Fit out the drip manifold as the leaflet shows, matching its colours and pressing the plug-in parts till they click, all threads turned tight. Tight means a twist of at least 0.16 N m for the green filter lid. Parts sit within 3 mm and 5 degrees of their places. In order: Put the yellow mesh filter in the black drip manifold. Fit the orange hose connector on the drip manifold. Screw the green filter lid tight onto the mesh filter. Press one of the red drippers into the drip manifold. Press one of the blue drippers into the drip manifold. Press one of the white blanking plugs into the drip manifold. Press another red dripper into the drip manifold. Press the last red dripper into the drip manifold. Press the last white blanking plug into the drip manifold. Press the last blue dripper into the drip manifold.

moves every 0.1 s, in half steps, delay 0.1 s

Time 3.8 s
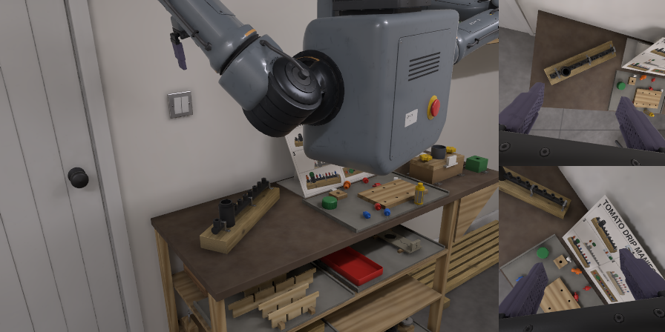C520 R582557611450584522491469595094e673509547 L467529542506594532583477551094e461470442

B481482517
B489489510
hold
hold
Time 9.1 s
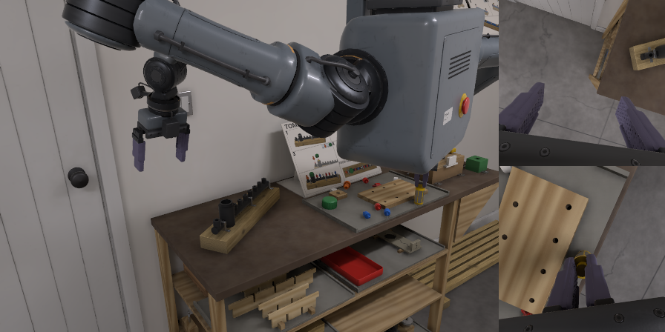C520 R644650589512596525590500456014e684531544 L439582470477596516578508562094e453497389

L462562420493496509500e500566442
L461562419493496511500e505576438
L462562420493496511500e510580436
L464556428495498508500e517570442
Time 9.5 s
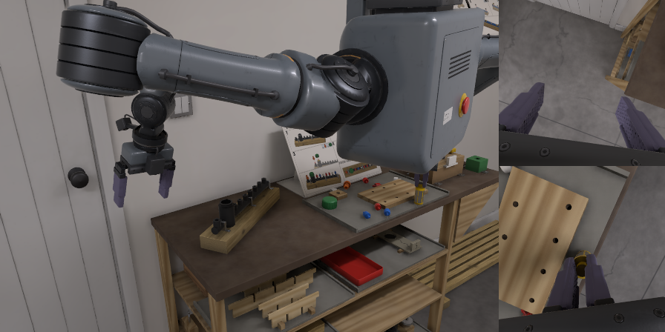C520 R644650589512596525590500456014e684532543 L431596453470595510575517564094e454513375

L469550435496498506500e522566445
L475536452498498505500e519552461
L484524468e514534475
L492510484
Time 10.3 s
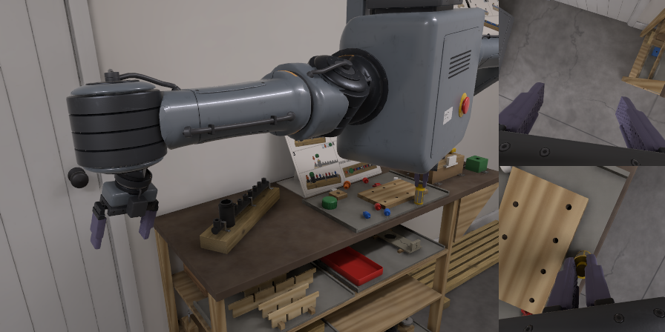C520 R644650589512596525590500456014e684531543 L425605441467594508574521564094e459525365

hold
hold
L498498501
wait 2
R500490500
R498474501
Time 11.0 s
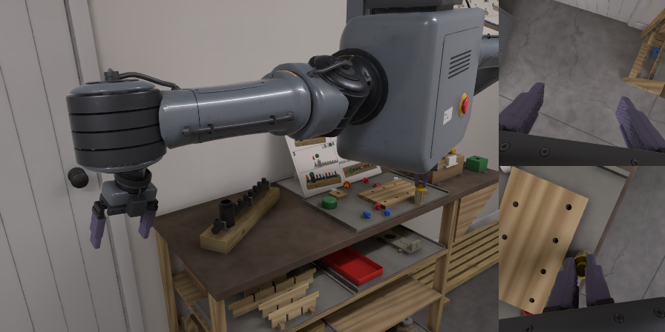C520 R644649589512596525590500456014e685531543 L425605441467594508574521564094e459525365

R488460502500498500500
R472454504497496499500
R438454511496490500500e486504535
R404460517496480500500e470514567
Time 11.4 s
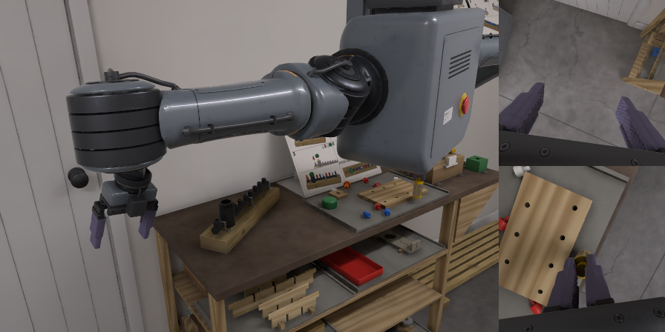C520 R637639590511596524592500460014e684530544 L425605441467594508574521564094e459525365

R380466517496472500500e449516592
R371470514494466500500
R371474510493462498500
R370476506494462500500
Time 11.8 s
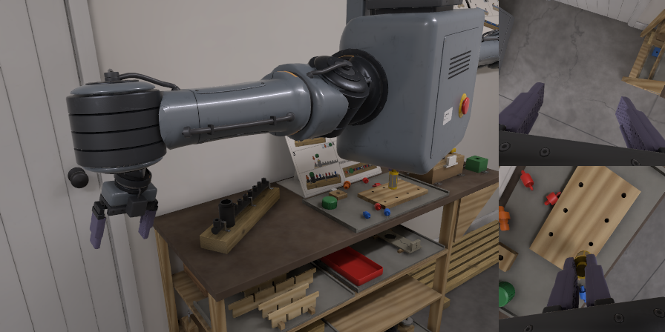C520 R613633593506597523598499480014e671532566 L425605441467594508574521564094e459525365

R368476502494462500500
R370476500496462501500
R369478498496462501500
R369478494496462501500e392494564
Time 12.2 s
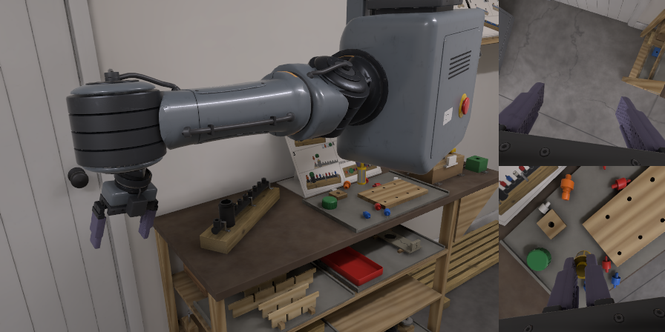C520 R584628593500598520600499509014e650534583 L425605441467594508574521564094e459525365

R370476489496462501500
R371476487499462503500
R373478481499462503500
R372476478499462503500 L500500500
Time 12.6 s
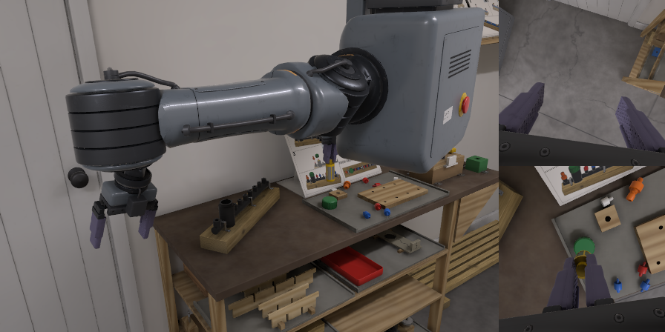C520 R552622590493598517591500541014e625532593 L425605441467594508574521564094e458525365

R372474473500462504500e391484517
R375474468501462504500
R378472465501462504500
R378472458501462504500
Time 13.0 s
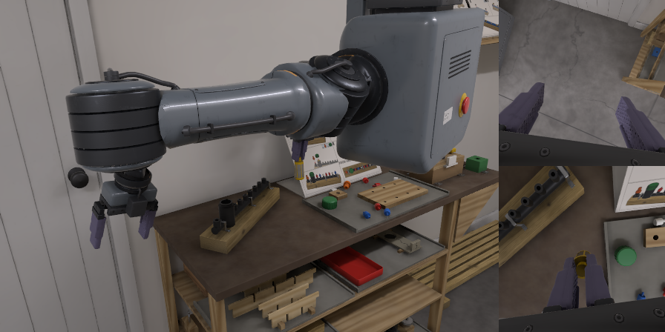C520 R528617585487598514578501563014e601529596 L425605441467594508574521564094e459525365

R379472451502462506500
R381474446502462506500e400482478
R386474440504462505500
R390472435504462505500
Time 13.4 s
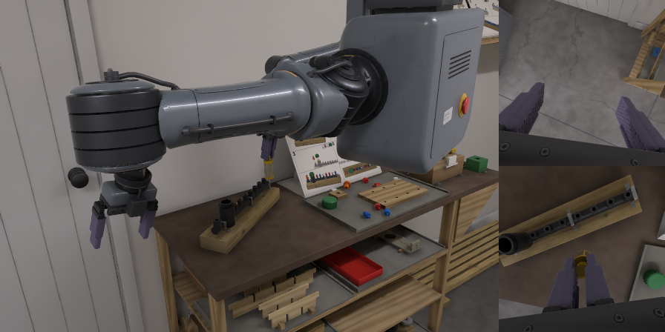C520 R501612574480597511556502583014e578526591 L425605441467594508574521564094e459525365

R395476424504462505500
R402482421505466507500
R417496422504476505500
R438512431503486503500
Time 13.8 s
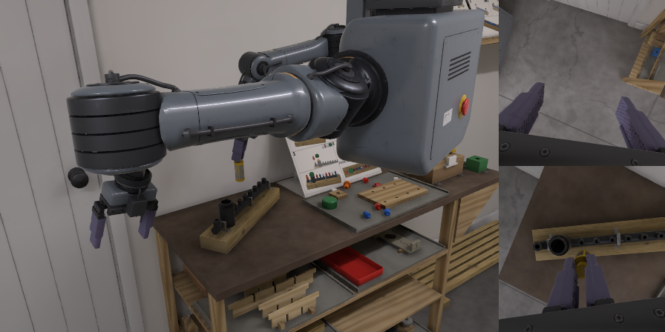C520 R479607558474596508533501595014e559525581 L425605441467594508574521564094e459525365

R464524456
R489528483500498500500
R499518498
hold
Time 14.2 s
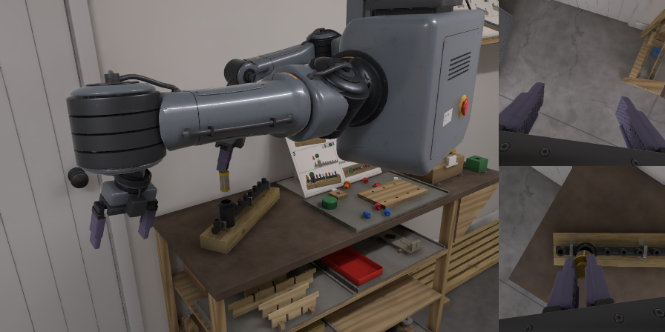C520 R472612550474596508528500596014e553528577 L425605441467594508574521564094e459525365

hold
hold
R501510502
R501522504
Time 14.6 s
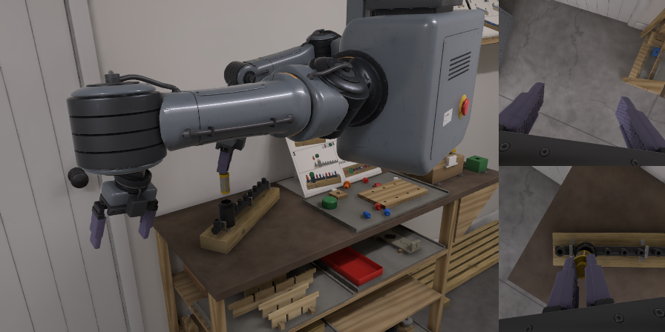C520 R472613550473596508528500596014e553528578 L425605441467594508574521564094e459525365

R501532502
R499536503
R499534503
R500530500
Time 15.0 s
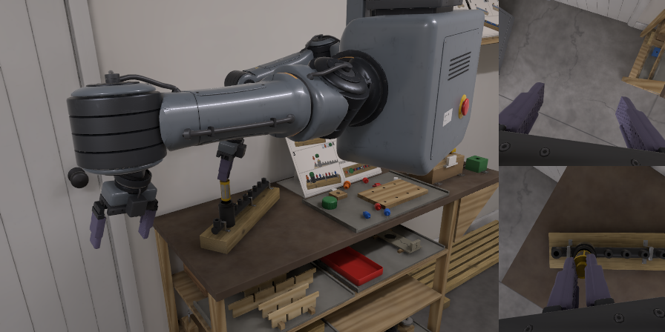C520 R472621550473596508528500596014e553532577 L425605441467594508574521564094e459525365

R500534500
R500544500e496520495
R500554500e493522492
R500558500
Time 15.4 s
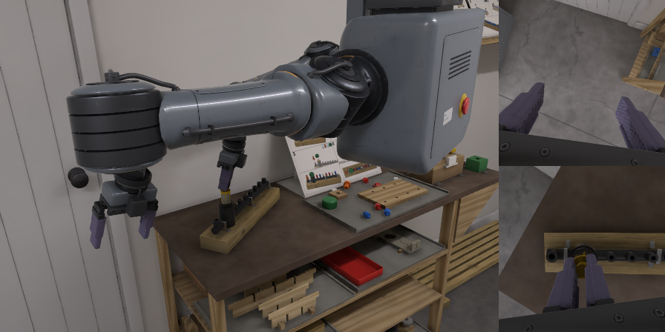C520 R472630550474596508528500596014e552537576 L425605441467594508574521564094e459525365

R502548499
R500530500
hold
R500502500
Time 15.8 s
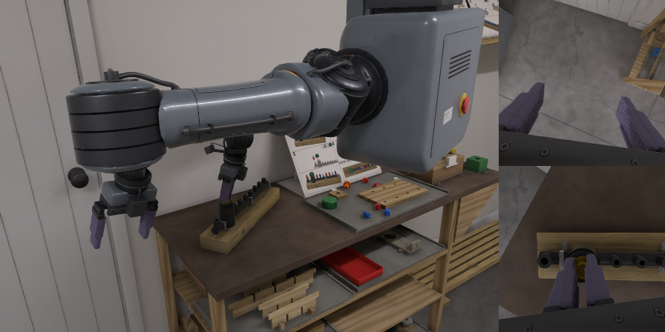C520 R472637550473596508528500596014e551541575 L425605441467594508574521564094e459525365

hold
hold
R502502499500500500513
hold
R500500500
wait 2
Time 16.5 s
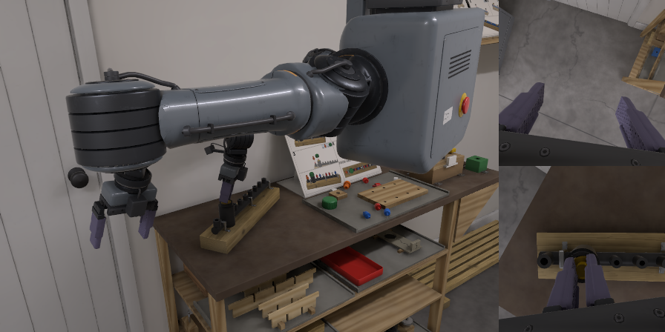C520 R472637550473596508528500596028e551541575 L425605441467594508574521564094e459525365

hold
R500500500
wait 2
R500490500
R500476500500500500514
R503466503500498500500
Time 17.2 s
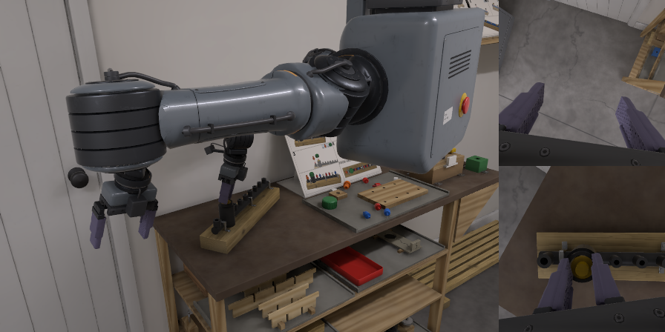C520 R472635550473596508528500596027e552539576 L425605441467594508574521564094e459525365

R508462510502498499500
R528468534505492496500
R550478560511486494500
R573494580517476489500
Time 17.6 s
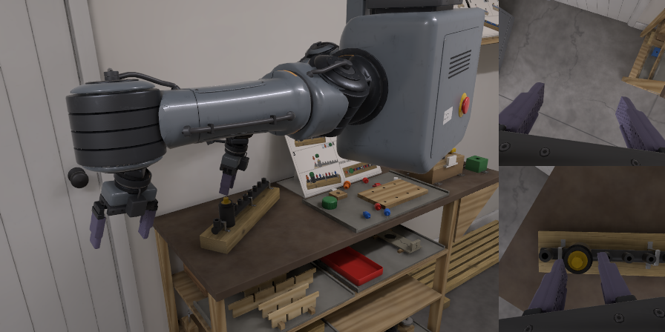C520 R477628555474596509524497597041e557534580 L425605441467594508574521564094e459525365

R584506586522468483500
R589512588525464480500
R591516588525464480500e546478525
R596518584522464479500e545478524
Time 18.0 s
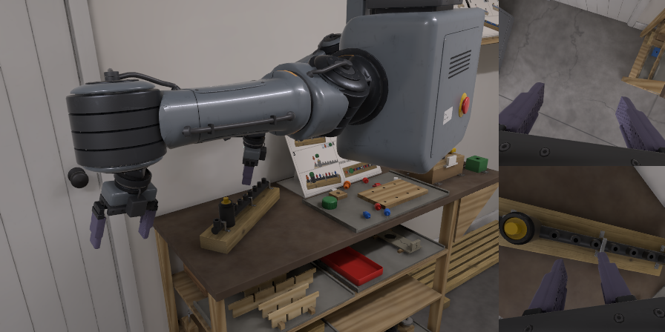C520 R498630577484596522494477597041e569529587 L425605441467594508574521564094e459525365

R597518581521464477500
R598518579521464475500
R599518576520464473500
R602518573517466472500e558508519
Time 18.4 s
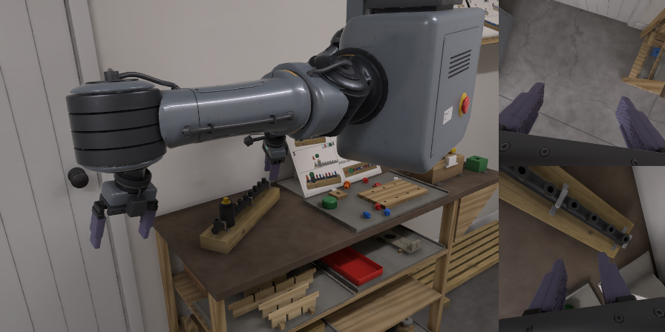C520 R519634594494594534463467587041e580526592 L425605441467594508574521564094e459525365

R603518570517466472500e562512517
R605518569517466470500e568520515
R604516568514466469500e571522514
R608518564513466467500e574526509
